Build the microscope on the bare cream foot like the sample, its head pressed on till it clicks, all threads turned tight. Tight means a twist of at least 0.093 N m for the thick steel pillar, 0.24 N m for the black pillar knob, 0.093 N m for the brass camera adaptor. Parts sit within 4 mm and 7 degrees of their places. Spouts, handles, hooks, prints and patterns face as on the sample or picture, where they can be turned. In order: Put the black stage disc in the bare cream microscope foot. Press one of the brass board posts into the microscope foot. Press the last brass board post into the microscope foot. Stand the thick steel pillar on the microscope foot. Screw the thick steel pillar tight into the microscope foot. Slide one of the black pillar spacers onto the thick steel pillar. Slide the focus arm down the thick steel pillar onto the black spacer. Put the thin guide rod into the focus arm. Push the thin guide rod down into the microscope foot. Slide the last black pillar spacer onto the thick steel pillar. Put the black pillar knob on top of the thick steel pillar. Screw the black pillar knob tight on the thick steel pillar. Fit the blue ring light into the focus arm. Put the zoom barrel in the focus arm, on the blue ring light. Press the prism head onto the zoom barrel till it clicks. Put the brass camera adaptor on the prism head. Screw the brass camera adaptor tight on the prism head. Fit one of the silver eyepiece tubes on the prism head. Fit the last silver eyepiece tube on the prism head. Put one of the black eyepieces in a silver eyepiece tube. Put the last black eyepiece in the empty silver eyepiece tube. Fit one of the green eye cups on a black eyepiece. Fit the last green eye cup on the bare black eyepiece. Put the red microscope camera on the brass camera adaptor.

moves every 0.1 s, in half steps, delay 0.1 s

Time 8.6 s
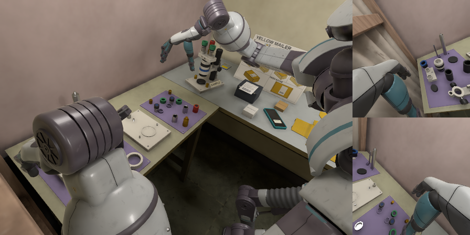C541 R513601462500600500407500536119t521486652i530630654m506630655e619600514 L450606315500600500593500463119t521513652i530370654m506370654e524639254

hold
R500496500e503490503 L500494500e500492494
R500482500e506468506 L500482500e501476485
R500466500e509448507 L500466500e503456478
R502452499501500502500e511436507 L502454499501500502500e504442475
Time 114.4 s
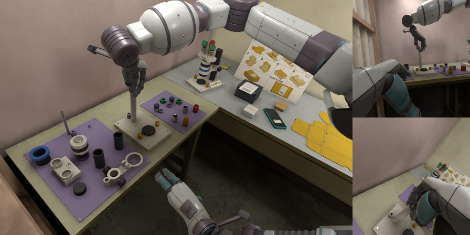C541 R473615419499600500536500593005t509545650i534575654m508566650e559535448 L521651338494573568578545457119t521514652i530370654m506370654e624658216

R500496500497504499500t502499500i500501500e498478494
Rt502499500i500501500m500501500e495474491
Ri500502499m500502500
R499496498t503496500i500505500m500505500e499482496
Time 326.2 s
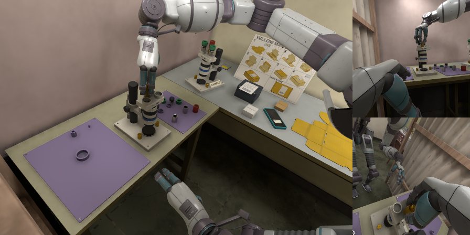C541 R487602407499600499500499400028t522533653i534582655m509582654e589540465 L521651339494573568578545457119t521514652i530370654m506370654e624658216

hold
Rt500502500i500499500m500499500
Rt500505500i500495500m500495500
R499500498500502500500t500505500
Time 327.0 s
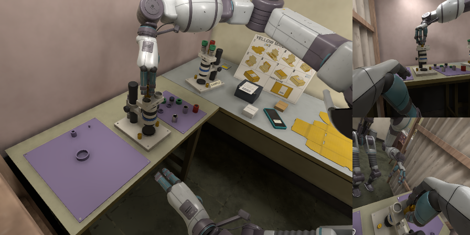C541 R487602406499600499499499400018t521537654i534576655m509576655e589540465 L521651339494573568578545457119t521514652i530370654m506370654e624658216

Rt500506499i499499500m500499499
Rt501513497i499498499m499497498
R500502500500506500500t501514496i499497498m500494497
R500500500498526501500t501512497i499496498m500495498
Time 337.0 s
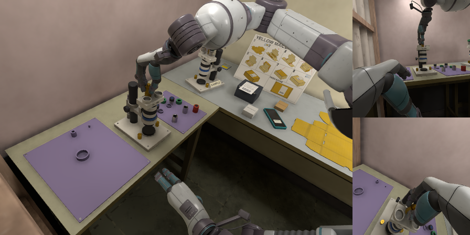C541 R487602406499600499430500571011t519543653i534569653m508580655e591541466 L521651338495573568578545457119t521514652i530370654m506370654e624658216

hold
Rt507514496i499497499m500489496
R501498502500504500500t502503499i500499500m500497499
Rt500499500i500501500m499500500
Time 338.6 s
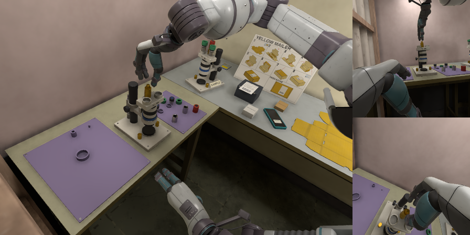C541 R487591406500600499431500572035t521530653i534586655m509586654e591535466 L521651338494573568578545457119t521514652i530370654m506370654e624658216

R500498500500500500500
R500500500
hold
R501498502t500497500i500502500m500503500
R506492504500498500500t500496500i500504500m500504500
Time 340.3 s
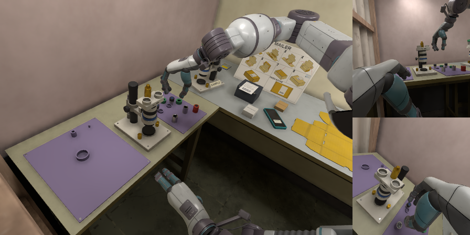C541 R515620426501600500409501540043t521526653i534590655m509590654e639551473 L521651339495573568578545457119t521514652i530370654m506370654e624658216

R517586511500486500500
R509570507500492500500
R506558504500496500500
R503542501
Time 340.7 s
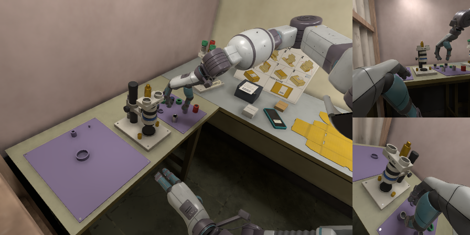C541 R518638428501600500405501532043t521526653i534590655m509590654e642555473 L521651339494573568578545457119t521514652i530370654m506370654e624658216

R500528500
hold
R500504500
R500500500
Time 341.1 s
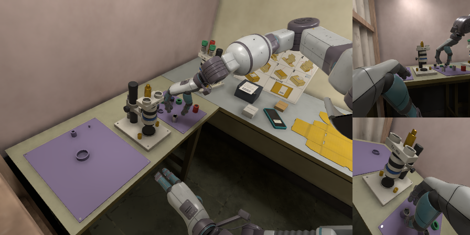C541 R518642428501600500405501532043t521526653i534590655m509590654e641556473 L521651339494573568578545457119t521514652i530370654m506370654e624658216

hold
R498500501
R500512500
R500526500
R500536500498498501500
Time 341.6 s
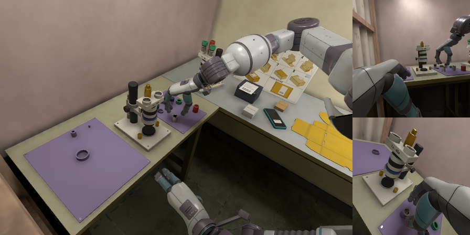C541 R518643428501600500405501532043t521526653i534590655m509590654e641557473 L521651339494573568578545457119t521514652i530370654m506370654e624658216

R500538500
R500528500
R500516500
R498506501
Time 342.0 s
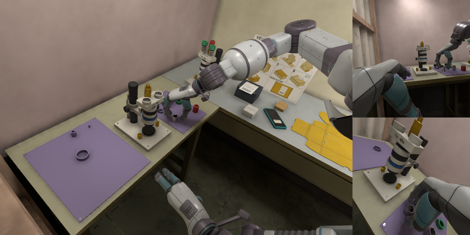C541 R518650428501600499405501531043t521526653i534590655m509590654e640559473 L521651339494573568578545457119t521514652i530370654m506370654e624658216

hold
hold
hold
Rt500504500i500496500m500497500
Rt500505500i500494500m500496500
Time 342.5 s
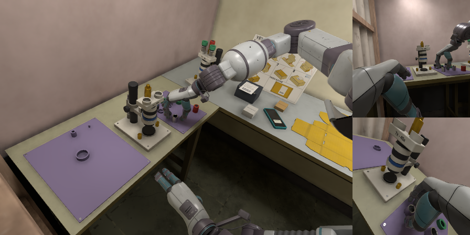C541 R518651428501600499405501531042t521527653i534589655m509589654e639559473 L521651339494573568578545457119t521514652i530370654m506370654e624658216

Rm500496500
Rt500504500i500494500m500496500
Rt500503500i500494500m500496500
Rt500503500i500494499m500496500
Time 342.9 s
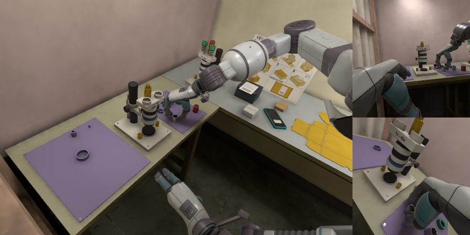C541 R518651428501600499405501531030t521532653i534581655m509584654e640559473 L521651339494573568578545457119t521514652i530370654m506370654e624658216

Rt500503500i500494499m500496500
Rt500503500i500495500m500496500
Rt500503500m500496500
Rt500504500i500496500m500496500
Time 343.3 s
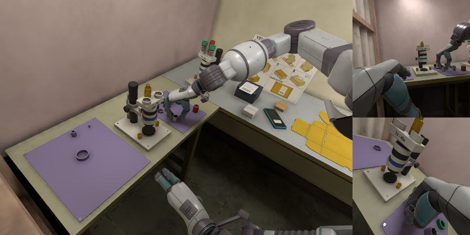C541 R518651428501600499405501531021t521535653i534575655m509579654e640559473 L521651339494573568578545457119t521514652i530370654m506370654e624658216

Rt500501500i500495500m500496500
Rt500499500i500499500m500496500
Rm500495500
Rt500501500i500498500m500501500
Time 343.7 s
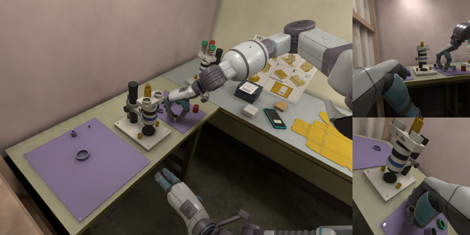C541 R518651428501600499405501531019t521534653i534574655m509575655e640559473 L521651339494573568578545457119t521514652i530370654m506370654e624658216

Rt501507499i499496499m500500499
Rt501511498i499494499m500498499
R500494500t501508498i499496498
R500482500t501506499m500498499
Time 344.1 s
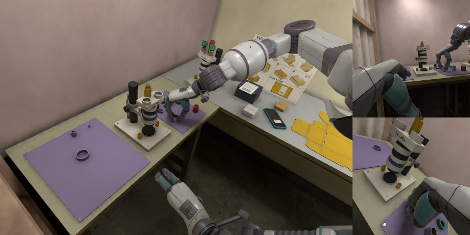C541 R518650428501600499405501531017t521537653i534573655m509575654e640559473 L521651339494573568578545457119t521514652i530370654m506370654e624658216

R500462500t501507498i499495498m500497498e506482500
R500444500t501508498
R500426500m500497499
R502414499500498500500
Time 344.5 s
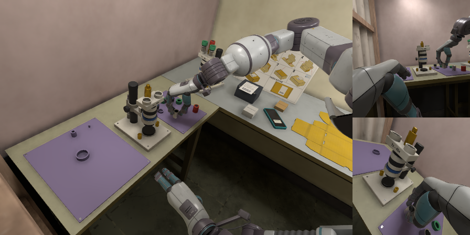C541 R518639428500600499405501531017t521537653i534573655m509575654e642555473 L521651339495573568578545457119t521514652i530370654m506370654e624658216

R500402500t501509498
R500396500499498498500t501510498i499494499m500496499
R497394497499496498500t501511497i499493498m500495498e506468500
R494394494
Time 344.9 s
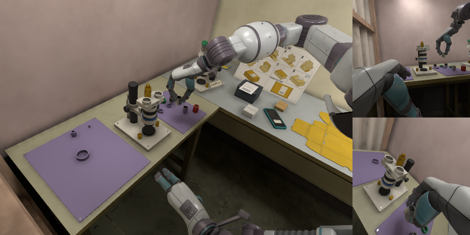C541 R518616428501600499404501529016t521537653i534572655m509575654e646550473 L521651339494573568578545457119t521514652i530370654m506370654e624658216

R488396489500496500500
R483400481
R470406470502496499500
R459416455
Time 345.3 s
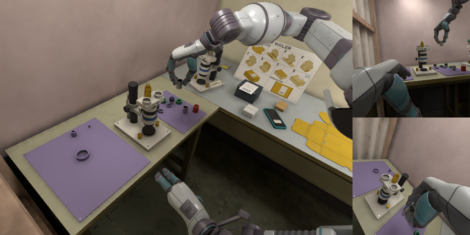C541 R514597424500600500404500526016t521537653i534572655m509575654e641545473 L521651339494573568578546457119t521514652i530370654m506370654e624658216

R448434442499496498500e413462499
R438454431e400462493 Le500500500
R432474426500498500500e390470488
R430492423500498500500e388476482
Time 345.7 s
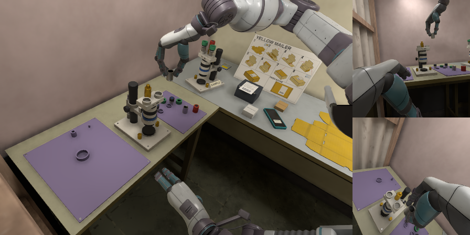C541 R501587411501600500403502525016t521537653i534572655m509575654e621538472 L521652338494573568578545457119t521514652i530370654m506370654e624658216

R434502428
R442522438500498500500
R456534452
R473542471
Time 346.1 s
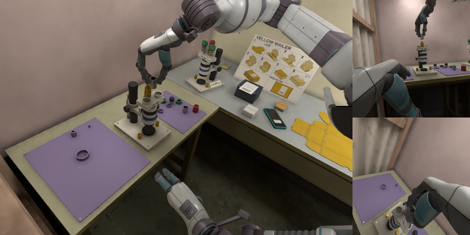C541 R489590398502600500403502523016t521537653i534572655m509575654e601536469 L521651338494573568578545457119t521514652i530370654m506370654e624658216

R489540487
R496532495
R500518500e500502500
hold
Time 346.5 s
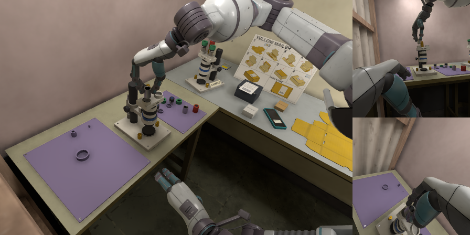C541 R487597397501600500403501523016t521537653i534572655m509575654e599539468 L521651339494573568578545457119t521514652i530370654m506370654e624658216

hold
hold
hold
R499506498499498503500
R499512496
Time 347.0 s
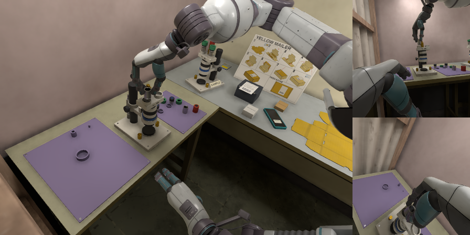C541 R487598396500600499403500523016t521537653i534572655m509575654e599539469 L521651339494573568578545457119t521514652i530370654m506370654e624658216

R499514498499500503500t503511498m499495498
R500512500
R500510500
R500508500
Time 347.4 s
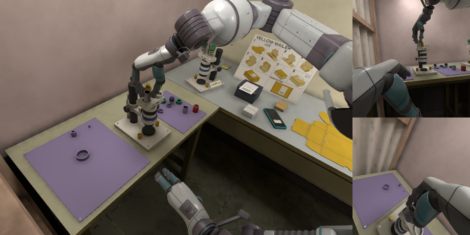C541 R487600396500600499403500523016t522537653i534572655m509575654e599540469 L521651339494573568578545457119t521514652i530370654m506370654e624658216

R500506500
hold
hold
R498508501t501514496i498492497m500495498
R498514501t502520494i498490496m500492497
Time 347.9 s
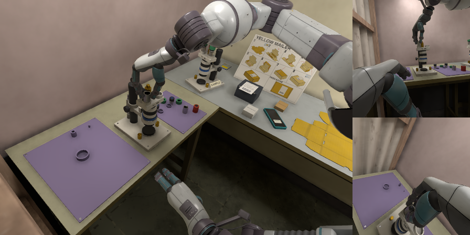C541 R487601396499600499403500523016t522537653i534572655m509575654e599541469 L521651339494573568578545457119t521514652i530370654m506370654e624658216

R500516500i498489496
R500514500t502521494i498488496m500491497
R500512500
hold
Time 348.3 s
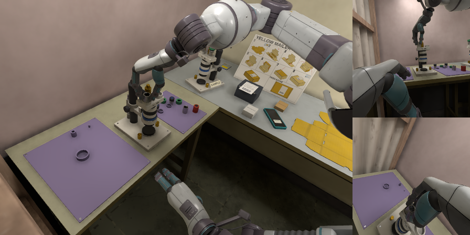C541 R487603396499600499403500523015t521538653i534571655m509575654e599542469 L521651339494573568578545457119t521514652i530370654m506370654e624658216

hold
R500504500t502516496i498492497m499493497
R500502500t501505499i499497499m500497499
R500502500502502499500t500499500i500501500m500501500
hold
R502502499500502500500i500501500m500501500
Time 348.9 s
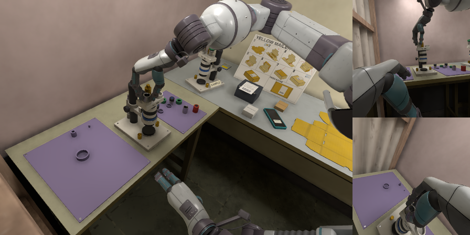C541 R487603396500600500403500524017t521536653i535573655m509576654e598542469 L521651339494573568578545457119t521514652i530370654m506370654e624658216

R500500500t500499500i500501500m500501500
R500492500t500497500i500503500m500503500
R500482500500498500500t500493500i500509500m500508500
R500470500t501492500i499514499m500510500
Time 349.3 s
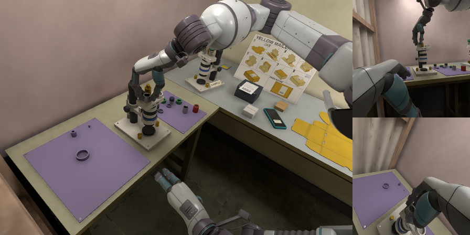C541 R487601396499600499403500524024t521533653i535576655m509579654e599541469 L521651339494573568578545457119t521514652i530370654m506370654e624658216

R500466500500498500500t501495500i499510500m500507500e501478497
R500472500t501499500
R500480500t500502500
hold
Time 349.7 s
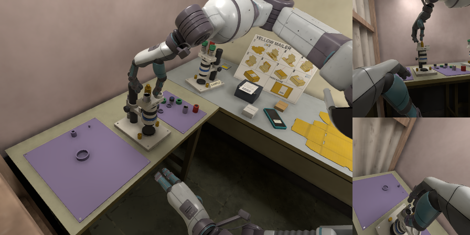C541 R487596396499600499403499523037t521528653i534586655m509586654e599538469 L521651339494573568578545457119t521514652i530370654m506370654e624658216

hold
hold
hold
R501486502t500498500i500501500m500502500
R504472505t500496500i500503500m500503500
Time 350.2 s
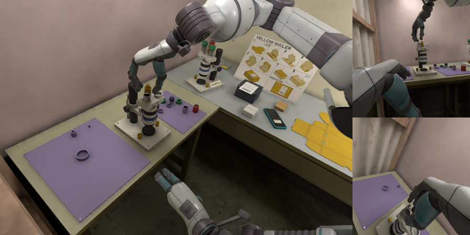C541 R487595396499600499403500523036t521530653i534586655m509586654e600538469 L521651339494573568578545457119t521514652i530370654m506370654e624658216

R517462517500502500500
R531462534500506500500t500498500
R548474557500508500500
R560490574499510498500e591502519
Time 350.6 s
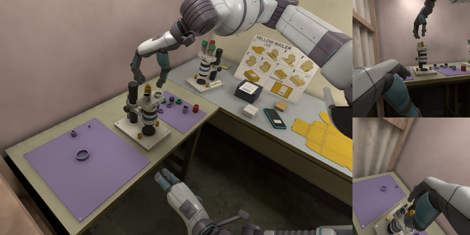C541 R493587403499600500404499526042t521526653i534589655m509589654e609537471 L521651338495573568578545457119t521514652i530370654m506370654e624658216

R565506583499512498500
R565514583500514500500
R566524581501516497500
R565530581501518497500
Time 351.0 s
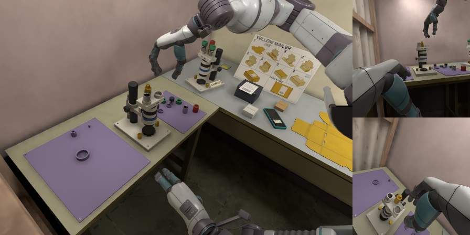C541 R506589418499600499406500534042t521526653i534589655m509589654e630541473 L521651339495573568578545457119t521514652i530370654m506370654e624658216

R564536579501518497500e594522503
R563544577501518497500e592520497
R557554571502516499500
R552566564500516500500
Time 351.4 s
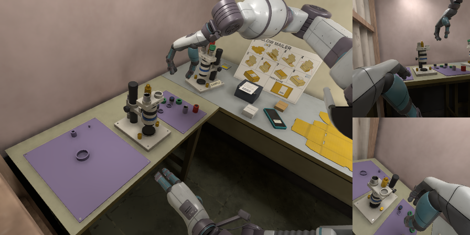C541 R519597434501600500411501546042t521526653i534589655m509589654e649546472 L521651339495573568578545457119t521514652i530370654m506370654e624658216

R545578556500516500500
R537588546499516498500
R527598535501514497500
R519600525502512499500
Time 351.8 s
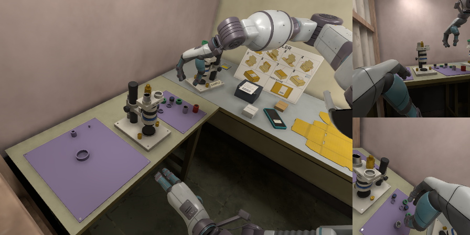C541 R529614444501600499417501556042t521526653i534589655m509589654e659550470 L521651339495573568578545457119t521514652i530370654m506370654e624658216

R511596513502510499500
R506588504500508500500
R501572502
R500558500500502500500e484506503
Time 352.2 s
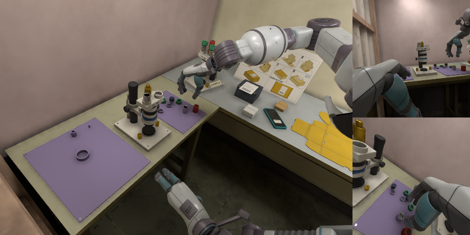C541 R531634447501600499421501561042t521526653i534589655m509589654e658554471 L521651339494573568578545457119t521514652i530370654m506370654e624658216

R500540500e486500503
R500526500
R500514500
hold
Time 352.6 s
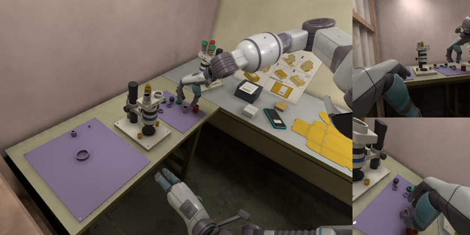C541 R531642447501600500421501562042t521526653i534589655m509589654e656554471 L521651339494573568578545457119t521514652i530370654m506370654e624658216

hold
hold
R500512500
R502528499
R502540499501502502500
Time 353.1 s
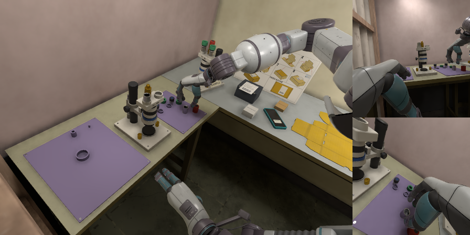C541 R531643447502600500421501562042t521526653i534589655m509589654e655554471 L521651338494573568578545457119t521514652i530370654m506370654e624658216

R500540500
R500530500
R500518500
R502508499
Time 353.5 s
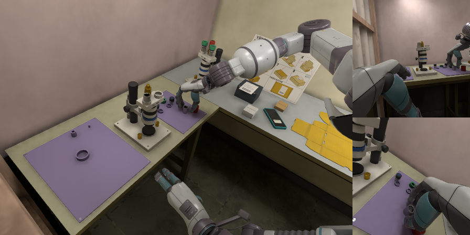C541 R531651447501600500422501562042t521526653i534589655m509589654e653556472 L521651339494573568578545457119t521514652i530370654m506370654e624658216

hold
hold
hold
Rt500504500i500496500m500497500
Rt500506500i500494500m500495500
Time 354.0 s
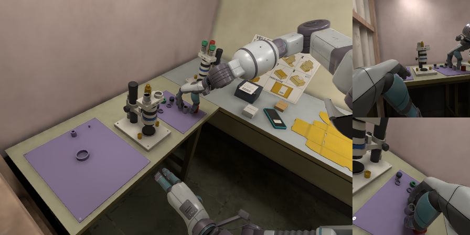C541 R532651447501600500422500562039t521528653i534588655m509588654e653556471 L521651339494573568578545457119t521514652i530370654m506370654e624658216

Ri500494500
Rt500505500i500494500m500495500
Rt500504500i500494500m500495500
Rt500504500i500494500m500495500
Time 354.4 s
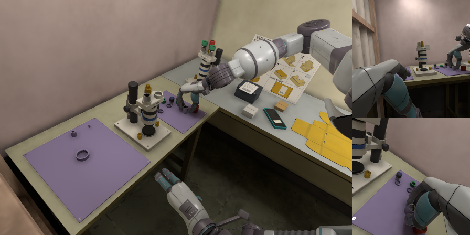C541 R532651447501600500422500562027t521534653i534581655m509582654e653556471 L521651339494573568578545457119t521514652i530370654m506370654e624658216

Rt500504500i500494500m500495500
Rt500504500i500494500m500495500
Rt500504500i500494500m500495500
Rt500499500i500499500m500495500
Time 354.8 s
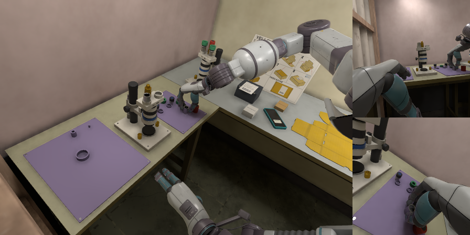C541 R532651447501600500422500562018t521537654i534575655m509577655e653556471 L521651339494573568578545457119t521514652i530370654m506370654e624658216

Rt500499500m500498500
Rt500506498i499496498m500499499
Rt501512497i499493498m500498498
hold
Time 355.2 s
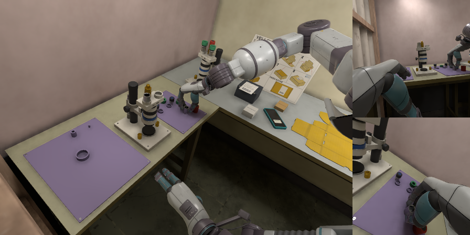C541 R532651447501600500422500562016t521537653i534574655m509575654e653556471 L521651339494573568578545457119t521514652i530370654m506370654e624658216

R500492500t501509498
R500480500
R498460501500502500500m499497499
R497442499500504500500
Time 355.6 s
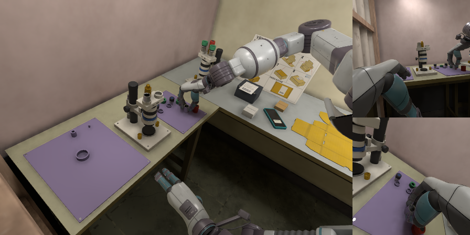C541 R531647447500600500422500563016t521537653i534573655m509575654e654555471 L521651339494573568578545457119t521514652i530370654m506370654e624658216

R495422491500508500500
R488408485499512498500
R479400476499516498500t502510498m500496499e466476506
R468402464499518498500t502512498i499494498
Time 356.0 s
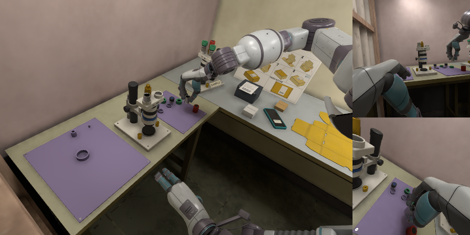C541 R529629444501600499428501569016t521538653i534573655m509575654e653552472 L521651339494573568578545457119t521514652i530370654m506370654e624658216

R461408454500520500500t502513497i498493498
R453416444502522499500t502512497
R446424436501524497500m500495498
R441434429499524498500e367464496
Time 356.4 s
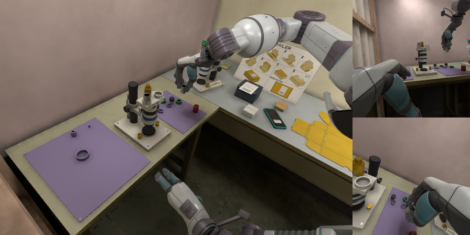C541 R520611434500600500439500579016t521538653i534574655m509575654e634547474 L521651339494573568578545457119t521514652i530370654m506370654e624658216

R436442427499522498500e364460488
R435444423502520499500e361460479
R437450424502516499500
R442454431500512500500
